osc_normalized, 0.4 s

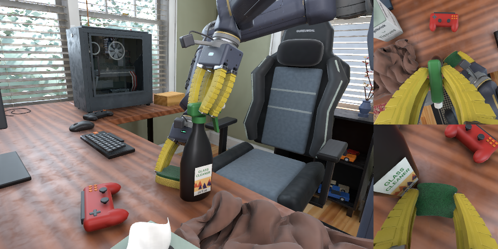R 573 -241 16, 40 44 -81, 74 -67 0, 73. L 530 -160 225, 33 9 -94, 24 -97 0, 24. Camera 729 346 355, -29 -91 -29, -95 30 3

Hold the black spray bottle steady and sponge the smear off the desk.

[0.036, -0.007, 0.066, 0.000, 0.000, 0.000, -0.30, 0.001, 0.001, 0.000, 0.000, 0.000, 0.000, 0.71]
